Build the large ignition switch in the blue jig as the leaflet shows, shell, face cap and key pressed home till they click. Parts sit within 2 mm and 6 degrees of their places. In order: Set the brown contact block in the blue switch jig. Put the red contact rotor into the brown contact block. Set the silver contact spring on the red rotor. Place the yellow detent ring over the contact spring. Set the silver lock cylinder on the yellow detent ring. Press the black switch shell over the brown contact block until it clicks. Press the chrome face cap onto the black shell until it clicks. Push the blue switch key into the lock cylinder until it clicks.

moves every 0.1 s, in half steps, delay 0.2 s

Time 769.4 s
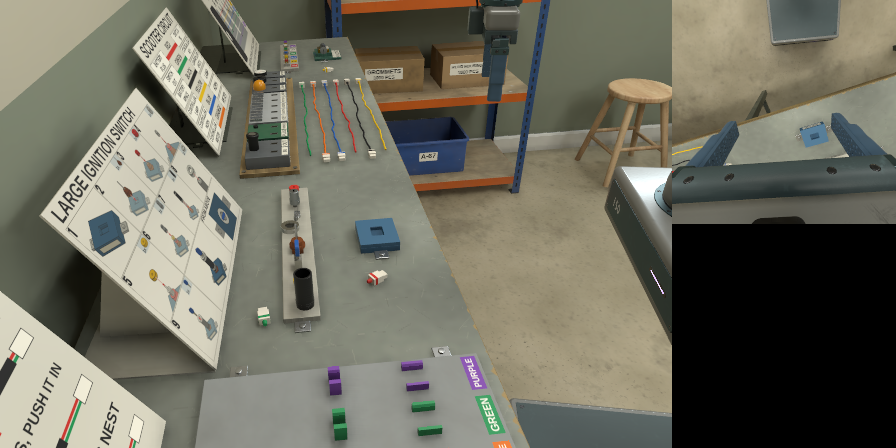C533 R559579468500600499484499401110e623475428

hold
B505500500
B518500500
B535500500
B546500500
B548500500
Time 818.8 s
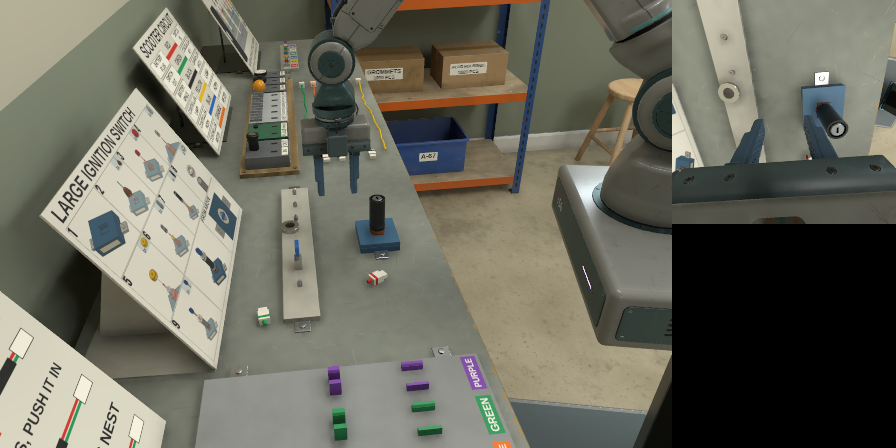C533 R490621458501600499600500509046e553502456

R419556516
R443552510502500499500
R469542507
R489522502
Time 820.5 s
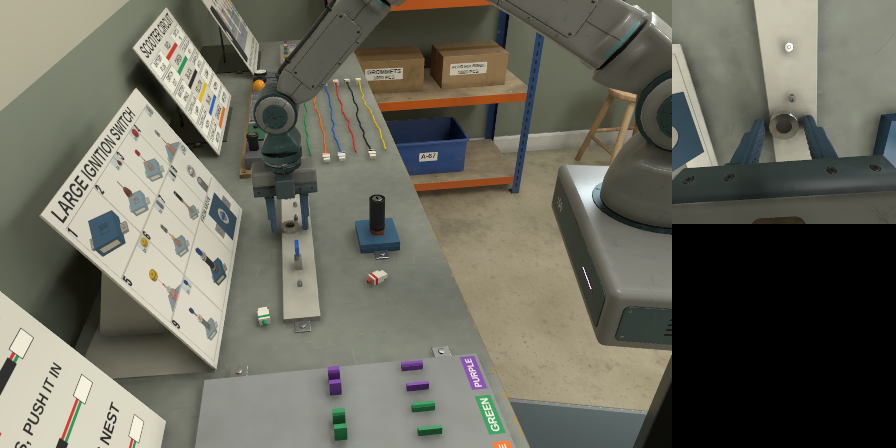C533 R472640461501600499600499509046e537522459

R500500500500500500460
R500500500500500500490
R500500500500500500490
R500500500500500500490
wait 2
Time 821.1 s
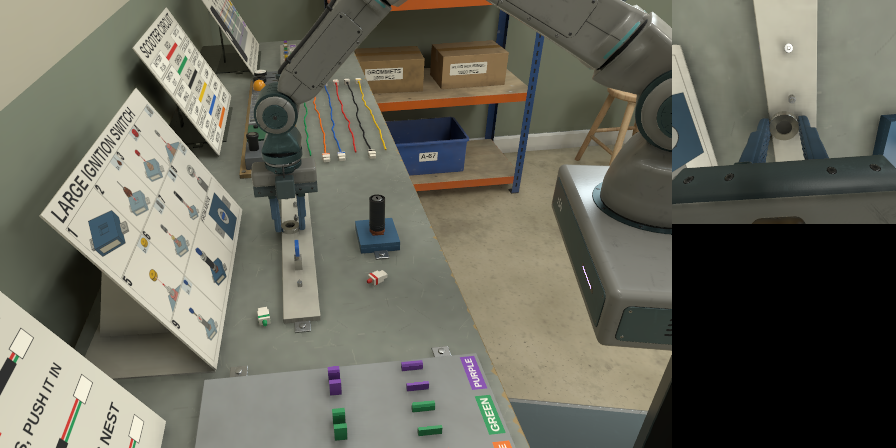C533 R472640461501600499600499509033e537522459

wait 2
R506478499
R517456497
R544436492
R569434487
R586438484
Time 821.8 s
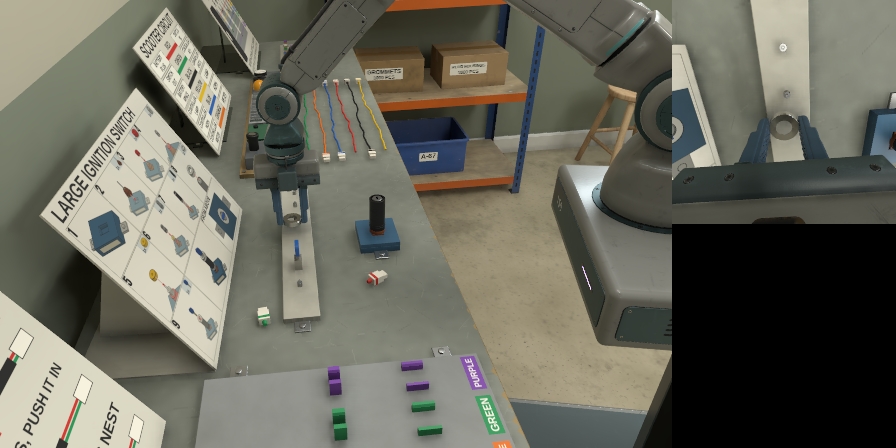C533 R474634461501600499600499509033e539519459

R592446482
R596454482
R598460481
R595472480
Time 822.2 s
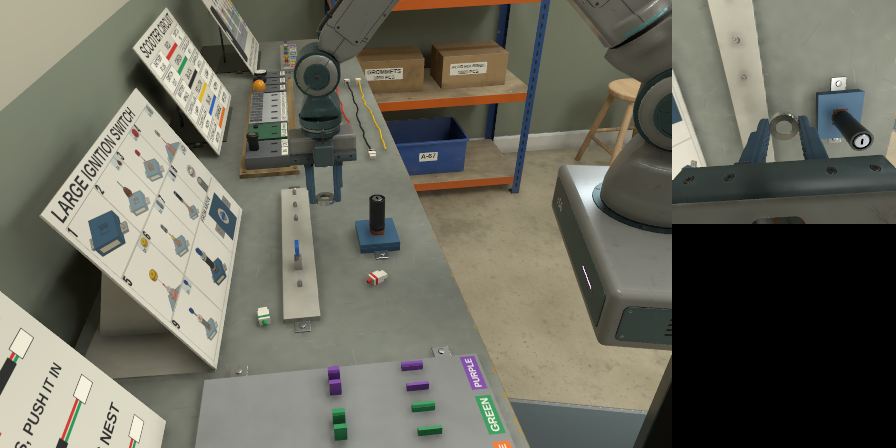C533 R494621458501600500600499509033e555499456

R585484482
R557502490
R529514494
R511514498
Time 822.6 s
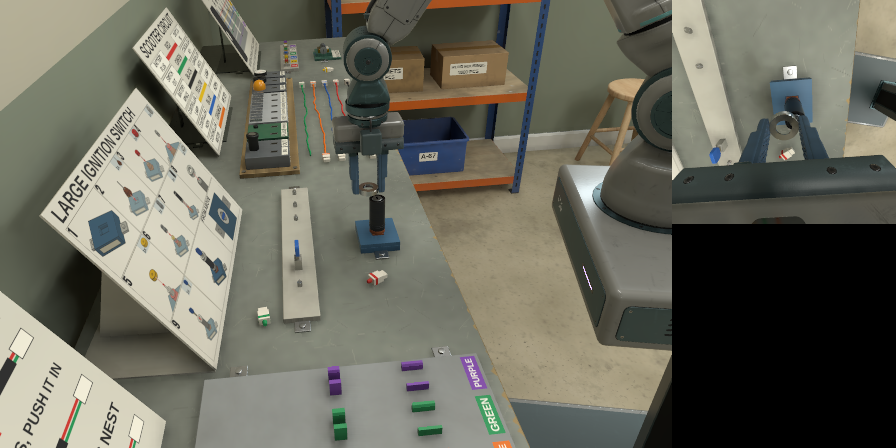C533 R511618455501600500600499509033e566491452

hold
hold
hold
hold
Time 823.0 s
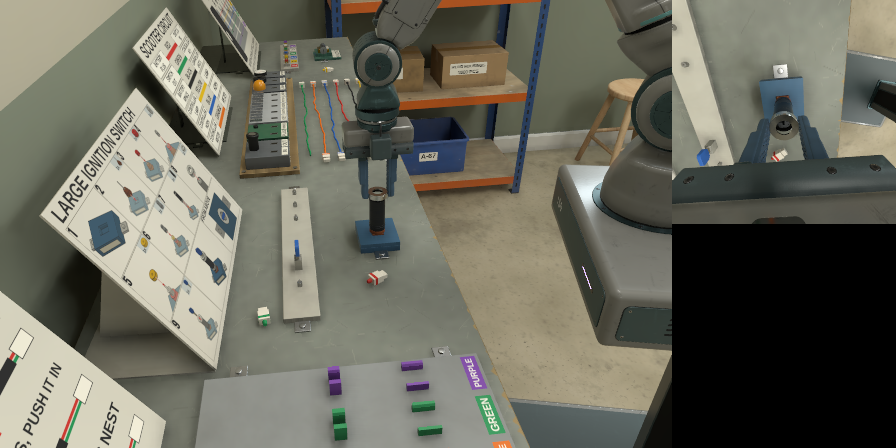C533 R512619454501600499600499509033e566491453

R500502500
R500504500
R499506503
R501508502
R500508500
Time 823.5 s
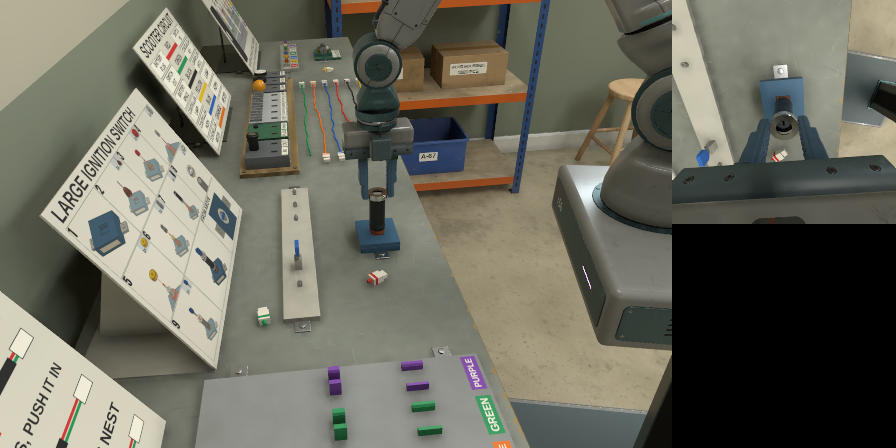C533 R512620454501600499600499509033e565491453

R500510500
R500510500
hold
hold
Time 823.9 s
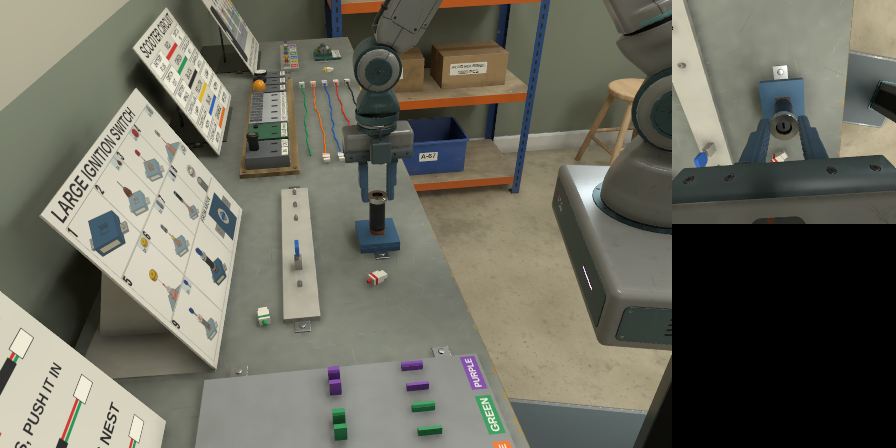C533 R512622455501600499600499509033e564492453

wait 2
R500504500
R500508500
R500510500
R500514500
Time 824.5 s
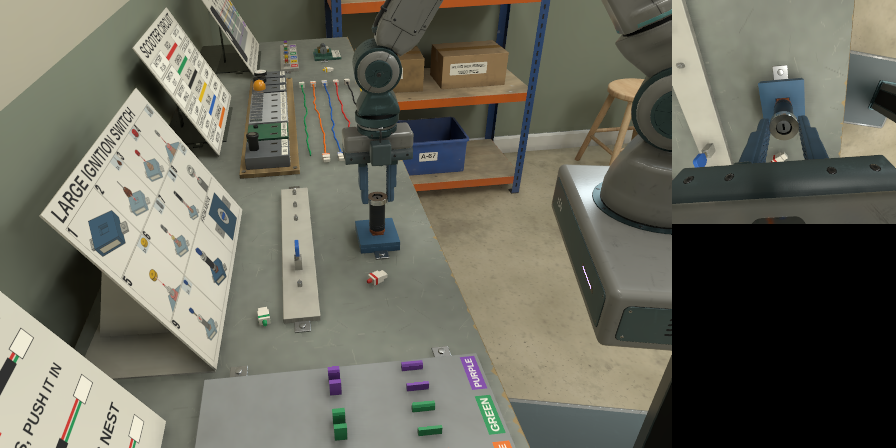C533 R512622454501600499600499509033e564493453

hold
hold
R503506501
R503500501500500500512
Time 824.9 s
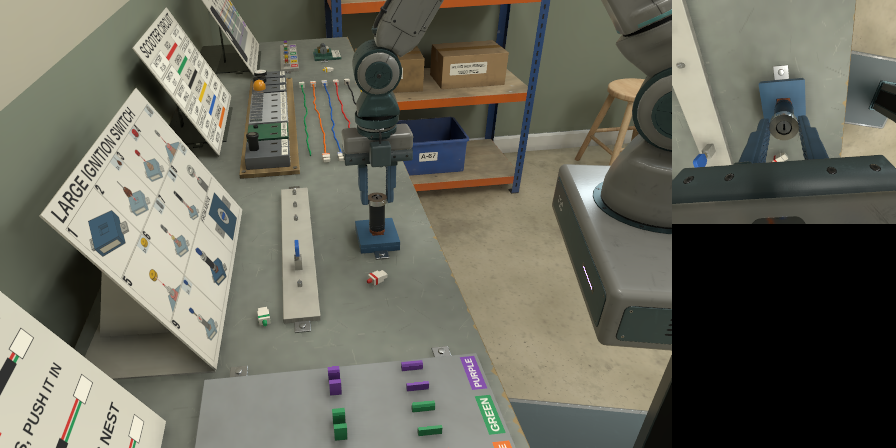C533 R512623454501600500600499509033e563493453

hold
hold
hold
hold
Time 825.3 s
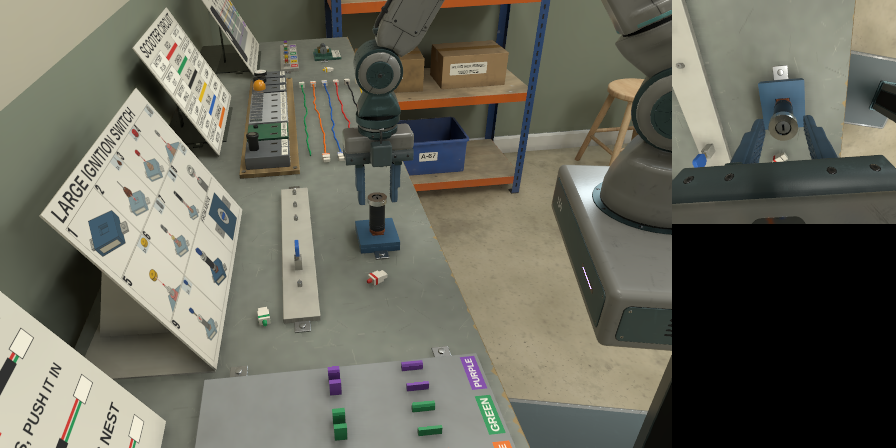C533 R512623455501600500600499509045e564493453

R500498500
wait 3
R496484498
R489468493
R467470480
R445484466500500500475
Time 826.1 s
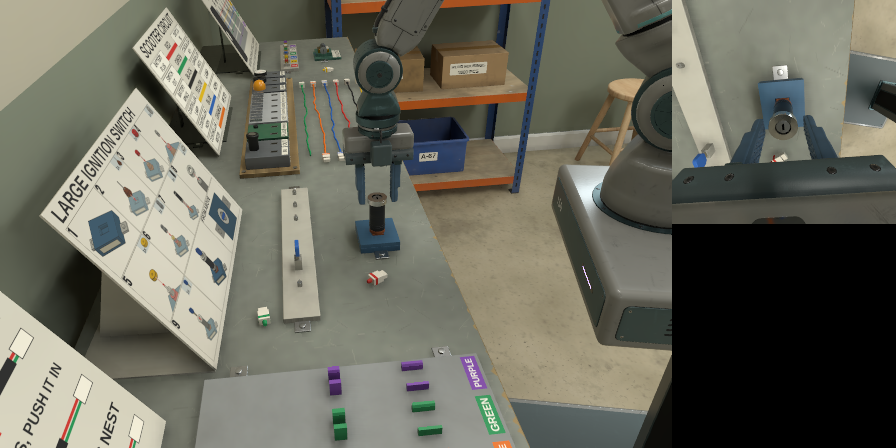C533 R512622454501600500600499509045e564492453

R426500453
R418508449e445530477
R417514447e439536476
R417518447e440540478
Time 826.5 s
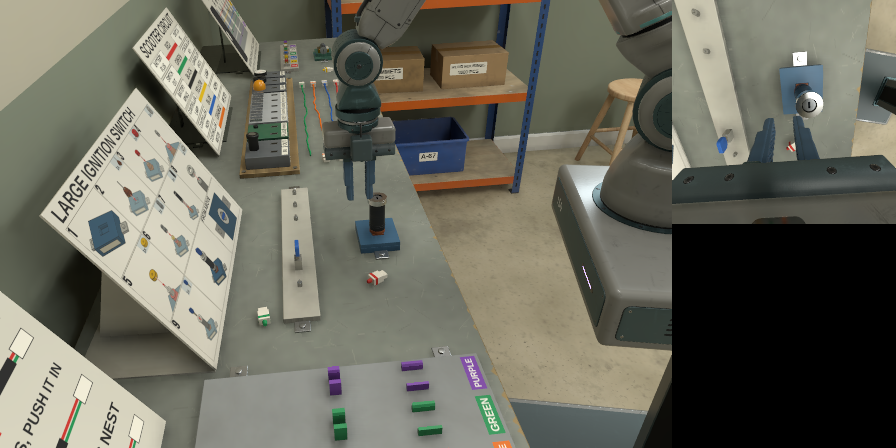C533 R502617448501600500600499509020e561493450

R422522451e444544480
R429522456e448544480
R447522466e460536484
R465518477e472526489
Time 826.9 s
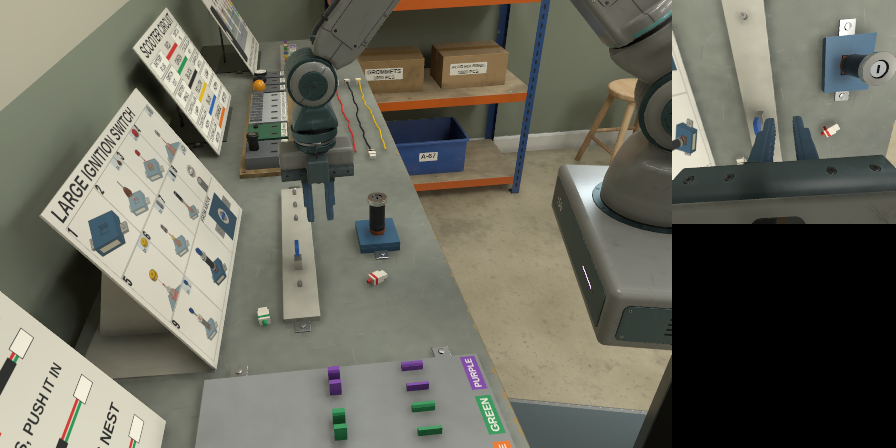C533 R484622436501600500600499509020e546504444

R485512490e487512494
hold
R500500500
hold
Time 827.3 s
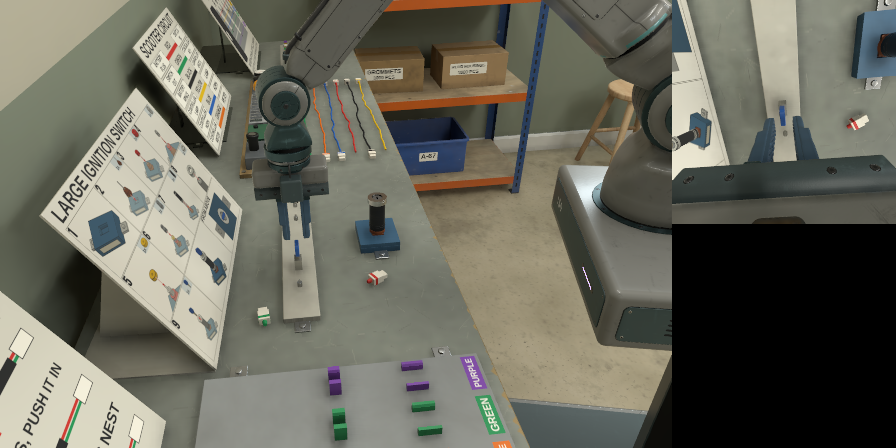C533 R478625432501600500600499509020e542507443

hold
R500520500
R498538501
R498542501
R498528501
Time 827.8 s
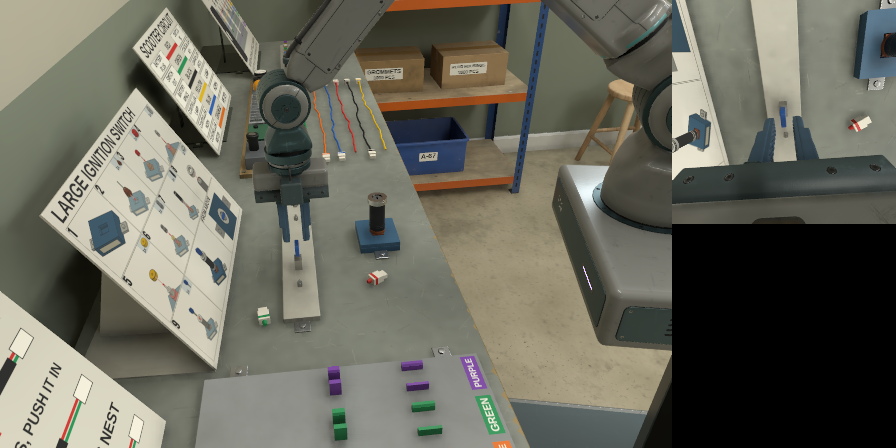C533 R478628432501600500600499509020e541509443

R503514501
hold
R500500500
hold
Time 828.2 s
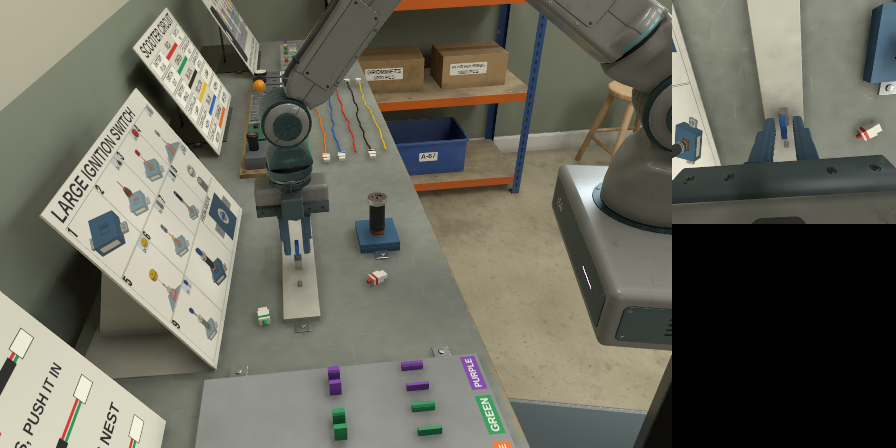C533 R478632432501600500600499509020e539511443

R500500500500500500480
hold
hold
hold
hold
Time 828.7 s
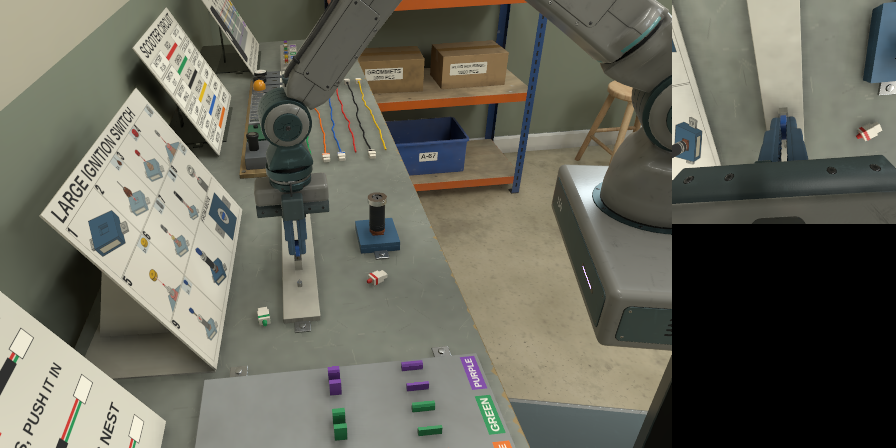C533 R478632432501600500600499509005e539511443

hold
R500474500
R504448502
R520428514
R541428527
R564436541
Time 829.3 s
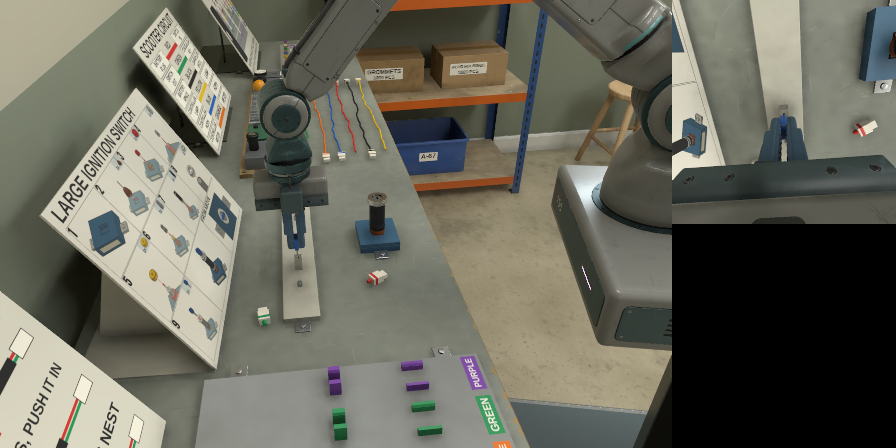C533 R478627432501600500600499509005e541508443

R582450551
R592462557
R595470558
R592478557
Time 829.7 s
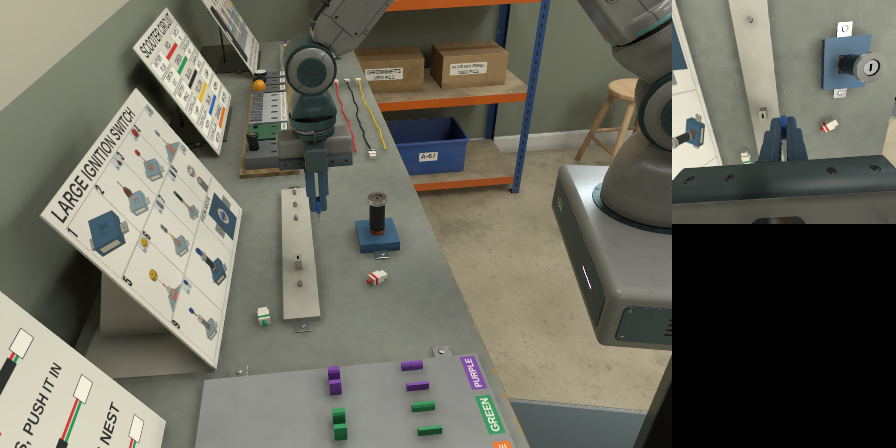C533 R490615440500600500600500509005e554497446

R585488552
R559500537
R533510520
R511510507
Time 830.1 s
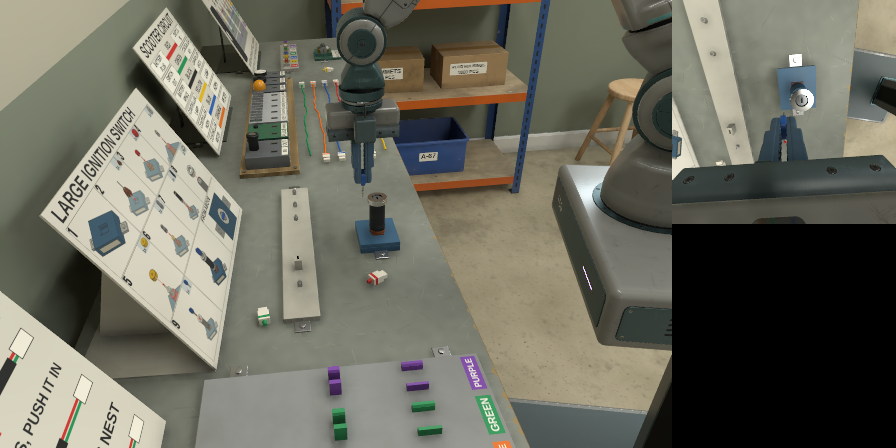C533 R510610453500600499600500509005e571487449

R504506502
hold
hold
hold
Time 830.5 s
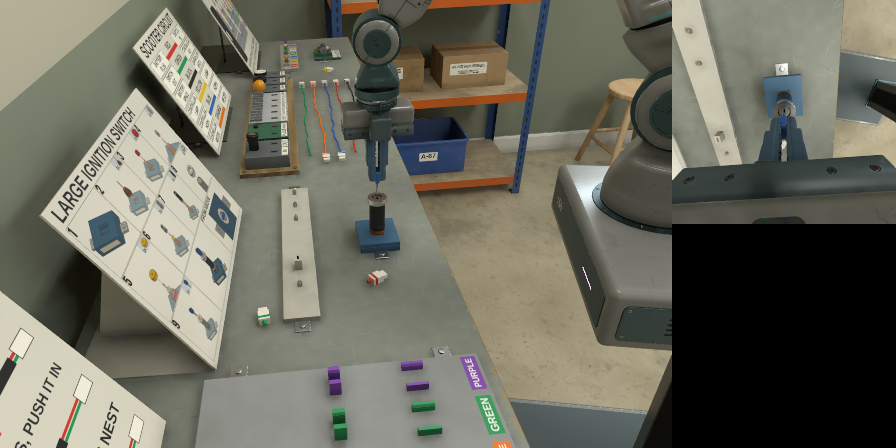C533 R512611454501600500600499509005e571487450

hold
R501504502
R501508502
R500510500
R500510500
R500510500
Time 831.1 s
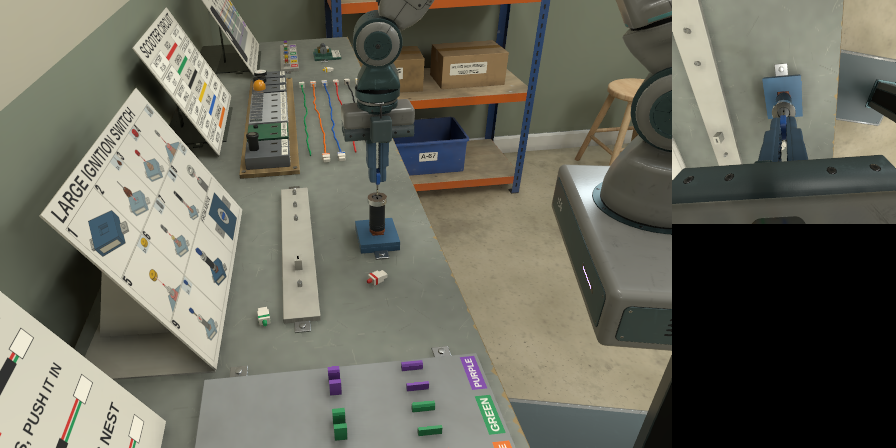C533 R512613454501600500600499509005e570488450

R500512500
R500512500
R500510500
R500510500
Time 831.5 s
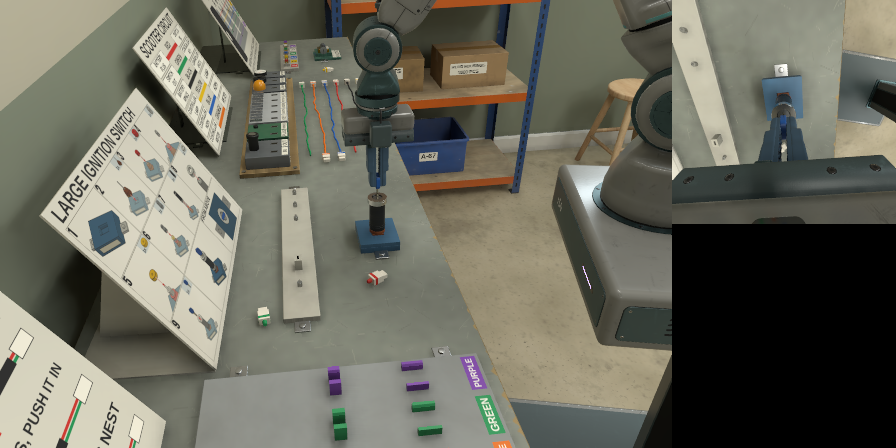C533 R512614454501600500600499509005e569489451

R500510500
hold
hold
hold
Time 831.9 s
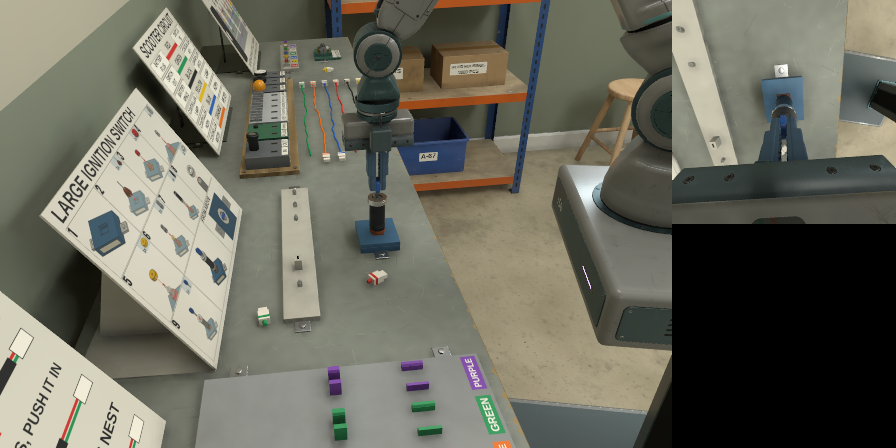C533 R512616454501600500600499509005e568489451

R500506500
R500510500
R500512500
R500514500
hold
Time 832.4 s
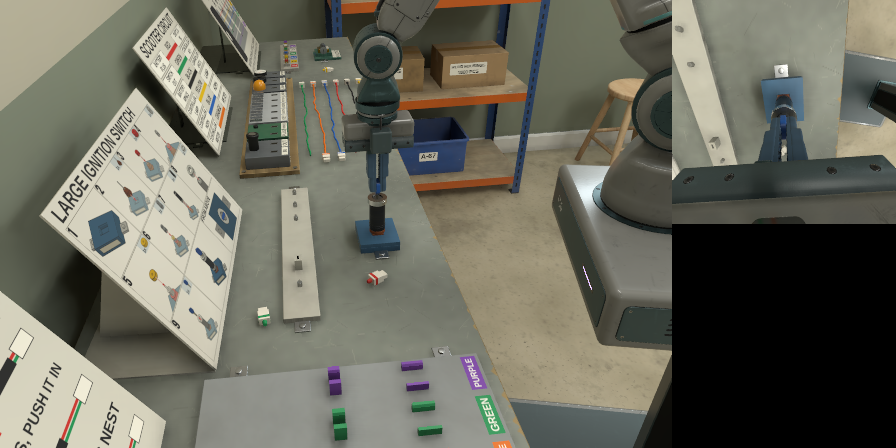C533 R512617454501600500600499509005e567490451

hold
hold
R500502500
R500500500497502499513
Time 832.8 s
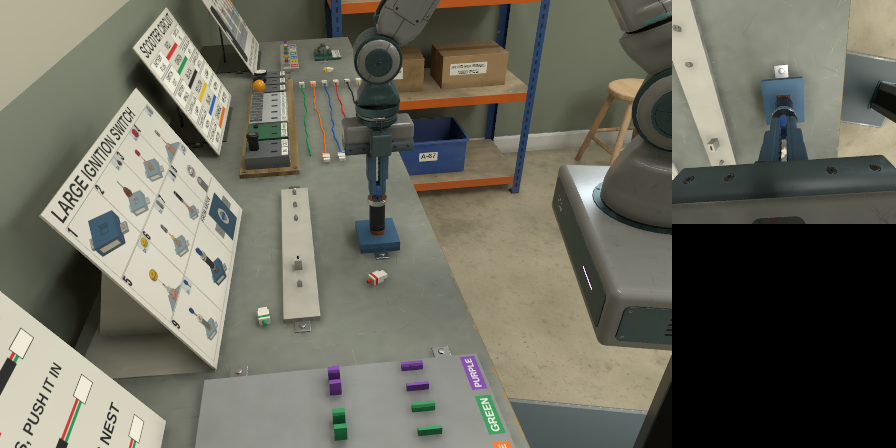C533 R512618454501600500600499509005e566490451

hold
R500498500500500500500
hold
hold
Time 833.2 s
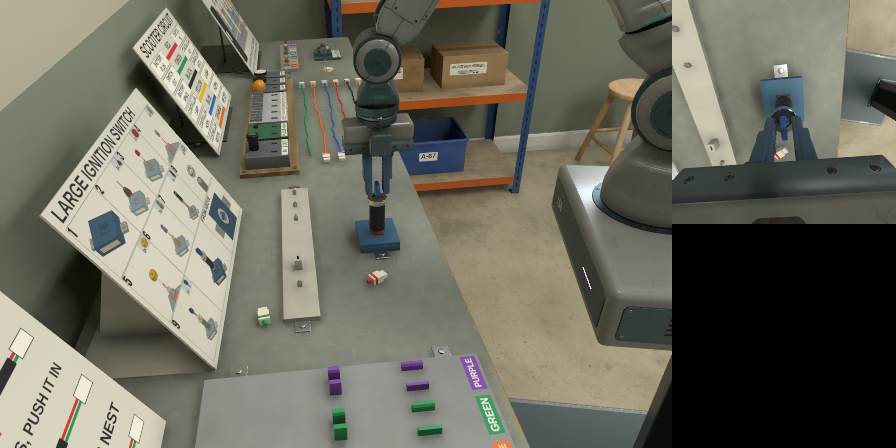C533 R512618455501600499600499508018e566490452

hold
hold
R503480501
R505460501
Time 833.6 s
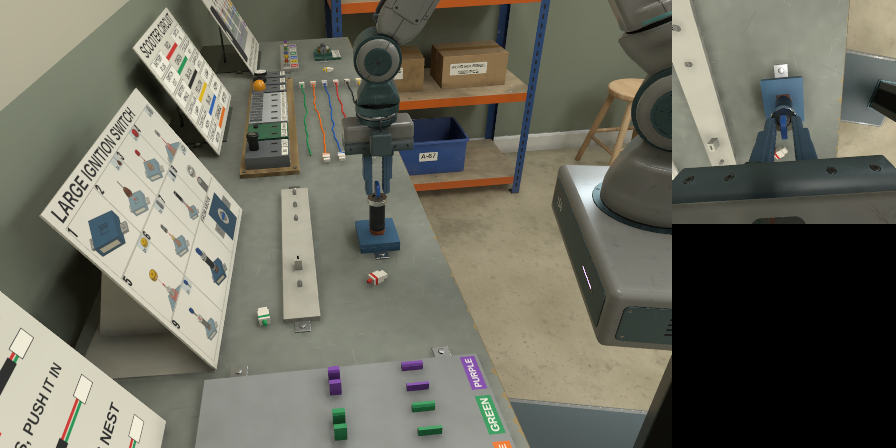C533 R512618454501600499600499509018e567490452

R517438501
R530428503
R541428503
R544440504
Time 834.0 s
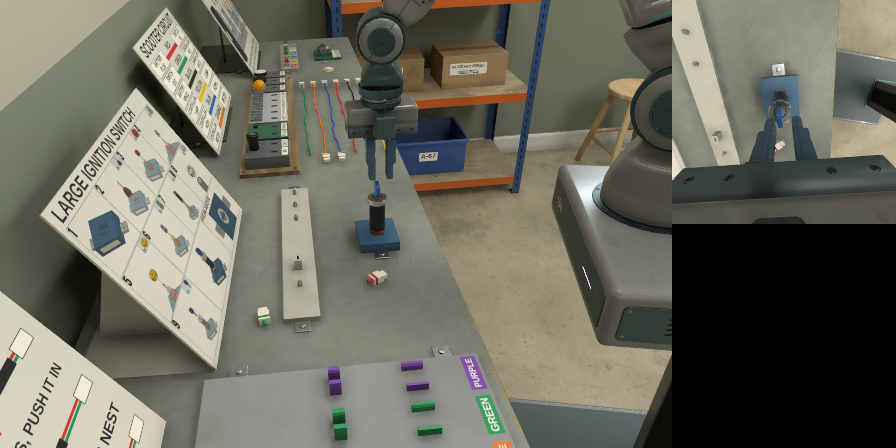C533 R514609455501600499600499509018e572487450

R536458502
R527474502
R514486501
hold
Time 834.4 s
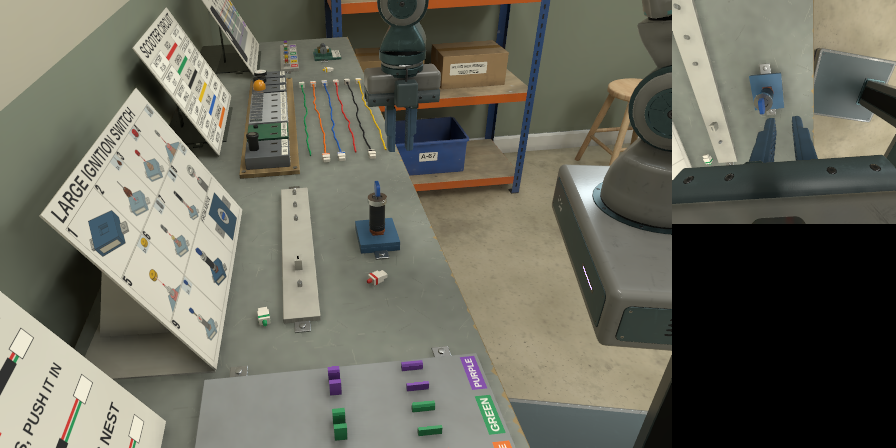C533 R522598455500600499600500509018e585480444

R500500500
hold
hold
hold
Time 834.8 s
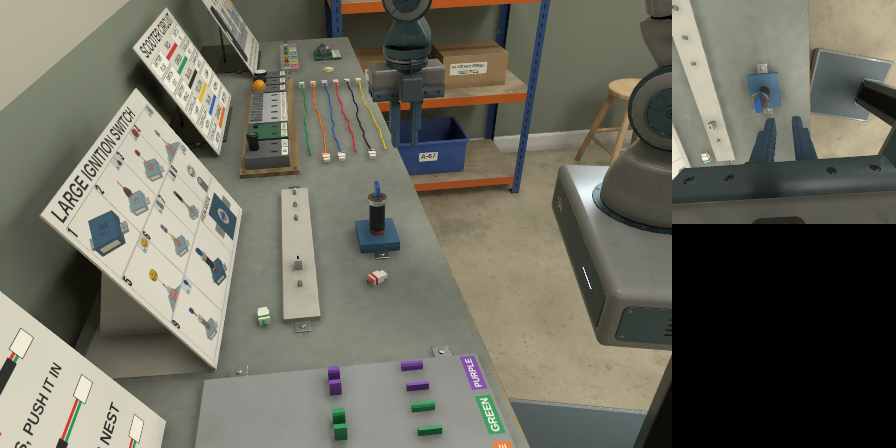C533 R523597455501600499600499509018e587479442

hold
hold
hold
hold
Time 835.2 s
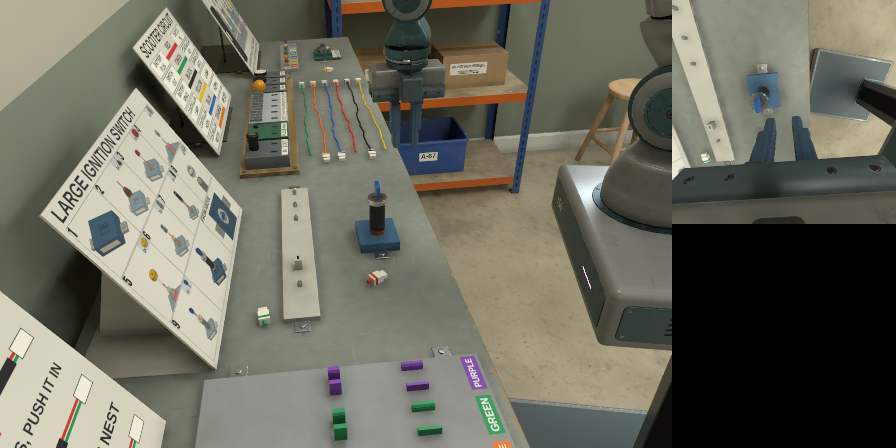C533 R523597455501600499600499509018e587479442

hold
hold
hold
hold
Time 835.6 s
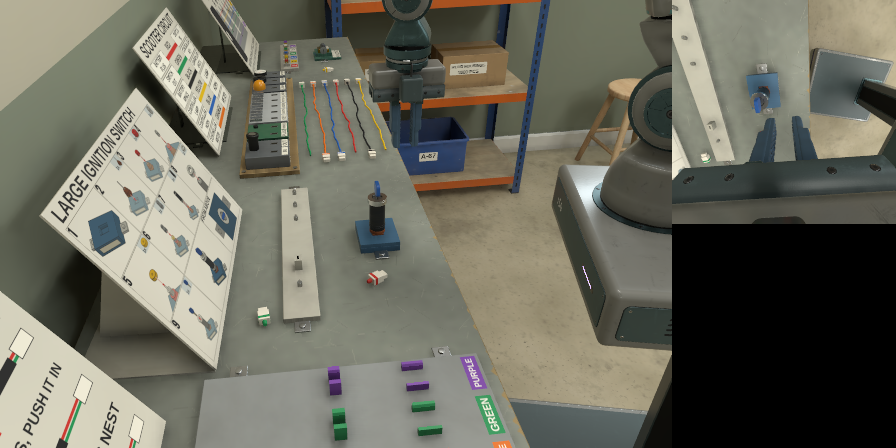C533 R523597455501600499600499509018e587479442

done
